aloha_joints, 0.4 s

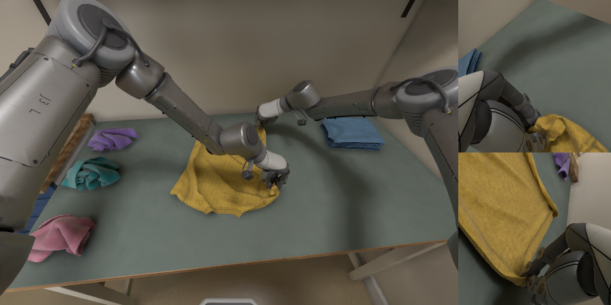R joints 85 44 -117 62 -2 28 57, 808 -151 825, 45 0 -89, 0 100 0, 0, tips 20 60 129, 28 66 138, 6 46 130, -11 51 131. L joints 105 23 -126 101 -9 -1 113, 499 -140 814, 0 0 -100, -12 99 0, 0, tips 18 -48 131, 24 -63 135, 6 -61 134, -12 -58 132. Torso joints 647. Base. Head 0 46. Camera 138 -2 1346, 69 0 -72, 0 -100 0
[1.836, 0.407, -2.206, 1.757, -0.157, -0.023, 1.971, 0.00, 0.018, -0.048, 0.131, 0.024, -0.063, 0.135, 0.006, -0.061, 0.134, -0.012, -0.058, 0.132, 1.487, 0.765, -2.048, 1.074, -0.029, 0.485, 0.987, 0.00, 0.020, 0.060, 0.129, 0.028, 0.066, 0.138, 0.006, 0.046, 0.130, -0.011, 0.051, 0.131, 0.647, 0.000, 0.000, 0.000, 0.001, 0.801]

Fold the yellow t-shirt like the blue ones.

[1.763, 0.551, -2.120, 1.826, -0.221, -0.012, 1.901, 0.00, 0.021, -0.077, 0.115, 0.021, -0.041, 0.125, 0.006, -0.052, 0.130, -0.012, -0.058, 0.132, 1.598, 0.724, -2.156, 1.099, -0.066, 0.454, 1.102, 0.00, 0.023, 0.081, 0.116, 0.020, 0.035, 0.125, 0.006, 0.046, 0.129, -0.011, 0.052, 0.132, 0.647, 0.000, 0.000, 0.000, 0.002, 0.800]
